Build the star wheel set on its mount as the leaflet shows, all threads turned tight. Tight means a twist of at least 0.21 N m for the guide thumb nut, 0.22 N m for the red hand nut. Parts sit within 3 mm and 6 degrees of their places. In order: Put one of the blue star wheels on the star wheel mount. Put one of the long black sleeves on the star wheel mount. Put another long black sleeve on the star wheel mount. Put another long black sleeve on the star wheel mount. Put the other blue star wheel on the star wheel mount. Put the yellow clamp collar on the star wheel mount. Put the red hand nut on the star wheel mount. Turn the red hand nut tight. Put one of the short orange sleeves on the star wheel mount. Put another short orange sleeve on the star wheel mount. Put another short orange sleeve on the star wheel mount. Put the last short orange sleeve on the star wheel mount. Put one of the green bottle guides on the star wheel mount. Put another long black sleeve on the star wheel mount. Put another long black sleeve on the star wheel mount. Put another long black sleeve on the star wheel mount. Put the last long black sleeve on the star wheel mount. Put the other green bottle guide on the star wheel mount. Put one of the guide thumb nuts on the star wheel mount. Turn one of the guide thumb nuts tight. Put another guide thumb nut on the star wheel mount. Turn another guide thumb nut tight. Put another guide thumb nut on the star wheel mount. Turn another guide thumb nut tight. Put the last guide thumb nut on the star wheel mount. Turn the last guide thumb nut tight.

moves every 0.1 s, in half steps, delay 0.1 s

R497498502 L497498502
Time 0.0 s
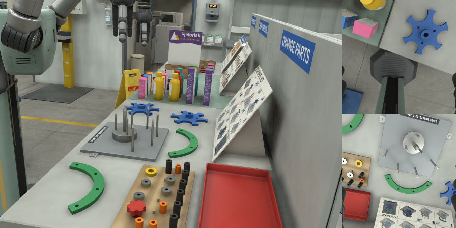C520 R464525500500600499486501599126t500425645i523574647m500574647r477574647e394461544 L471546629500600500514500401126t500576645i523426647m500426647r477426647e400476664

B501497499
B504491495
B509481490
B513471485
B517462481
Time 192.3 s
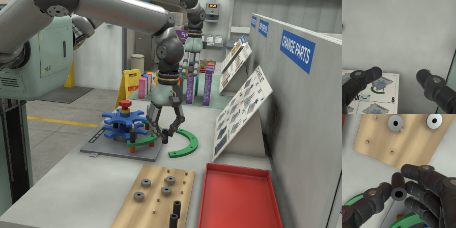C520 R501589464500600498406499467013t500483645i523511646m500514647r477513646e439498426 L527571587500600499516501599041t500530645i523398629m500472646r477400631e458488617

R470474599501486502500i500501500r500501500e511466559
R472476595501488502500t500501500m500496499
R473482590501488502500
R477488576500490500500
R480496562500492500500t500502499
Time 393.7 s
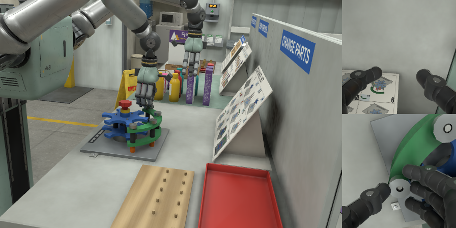C520 R483594539499600500454500411022t500481644i523513645m500520647r477513645e446488478 L527571587500600498516502599041t500530645i523398629m500472646r477400631e458488617

R497498495500618500500i500501500r500501500
R498500497498616501500t500505499i500501501m500495499
R496500498498618501500e514526496
R495498496500616500500r500501500e510518496
R495498496500618500500t500504499m500495499
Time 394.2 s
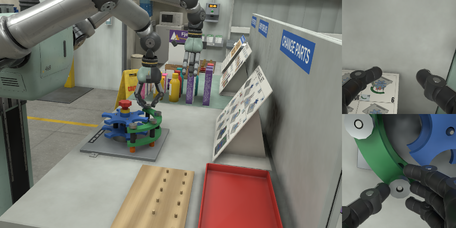C520 R483594539500600500400500501022t500480644i523514646m500520647r477514645e452496474 L527571587500600498516502599041t500530645i523398629m500472646r477400631e458488617

R496500498500616500500t500503499i500501500m500496499r500502500
R496500498500616500500m500497499r500502501e507514500
R496500498500616500500t500502499e502504503
R494500499500616500500i500501500m500496499e500502504
R496500500500618500500t500503499m500495499e500502504
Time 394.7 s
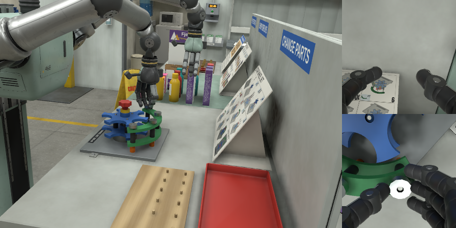C520 R483594539500600500456500590023t500480645i523515646m500521647r477516646e454501472 L527571587500600498516502599041t500530645i523398629m500472646r477400631e458488617

R497498499500616500500t500504499r500499500e502504503
R497498499500616500500t500505499i500499500m500495499e501502502
R496500498500618500500e503506501
R497500499500618500500r500499500e503508498
R499498498502616499500t500504499i500499500e503504501
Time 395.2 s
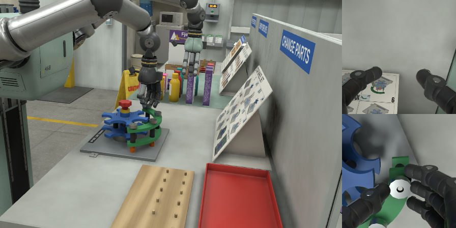C520 R483594539499600500559500580022t500480645i523515646m500521647r477516646e454501472 L527571587500600498516502599041t500530645i523398629m500472646r477400631e458488617

R499500498500584500500t500502500m500498500e499498503
R499500498500540500500t500500499i500501500m500501500r500501500
Rt500499500
Ri500502500m500501500r500502500
Rt500499500i500502500m500501500r500502500
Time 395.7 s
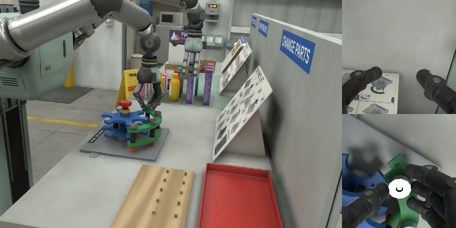C520 R483594539499600500591501542025t500479645i523515646m500522647r477516646e454501472 L527571587500600498516502599041t500530645i523398629m500472646r477400631e458488617

R496498498t500498500i500503500m500502500r500503500
Rt500495500i500505500m500504500r500505500
Rt500496500m500503500
R497498499500478500500i500505501m500501500r500505500
R497498499500432500500t500499500
R497498499500396500500i500503500e484472512
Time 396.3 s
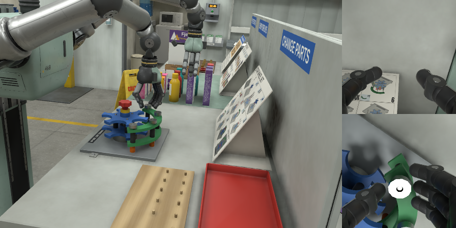C520 R483594539499600500585501553033t500474645i523522646m500525647r477522646e454501472 L527571587500600498516502599041t500530645i523398629m500472646r477400631e458488617

R496498498502384499500i500502500
R496498498502384499500
R498498497500384500500e480470517
R499498498500384500500
R497498499500382500500
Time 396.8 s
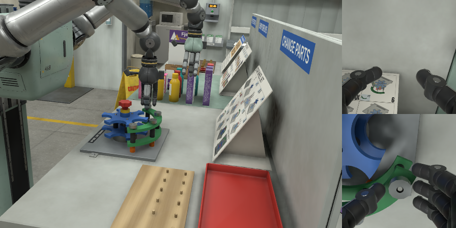C520 R483594538500600500493500600033t500474645i523524646m500525647r477524646e450493475 L527571587500600498516502599041t500530645i523398629m500472646r477400631e458488617

R497498499500384500500e478474521
R497498499502384499500
R496498498502384499500
R498498497500384500500e476476526
R499498498500382500500
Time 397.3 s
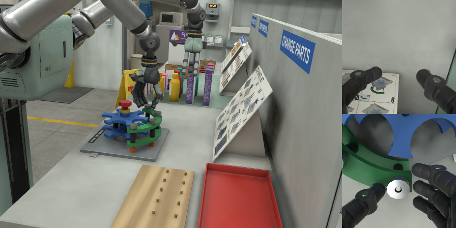C520 R483594539500600500408499539033t500474645i523524646m500525647r477524646e443485480 L527571587500600498516502599041t500530645i523398629m500472646r477400631e458488617

R497498499502382499500
R497498499502384499500
R499498498500386500500e494496513
R496498498500388500500e502502503
R496500498502388499500e504504500
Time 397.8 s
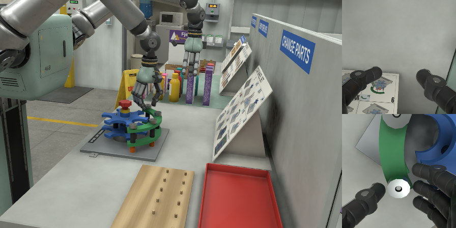C520 R483594539499600500423499436033t500474645i523524646m500525647r477524646e438480486 L527571587500600498516502599041t500530645i523398629m500472646r477400631e458488617

R499500498502388499500t500502500i500498500m500496499r500498500e504504500
R497498499500388500500t500505500i500495500m500494499r500496500e504504502
R497498499499390498500r500496500e502504503
R497498499501388497500t500502500i500499500m500499500r500499500e501502502
R496498498502398499500t500503499i500499500m500498500r500499500e503504498
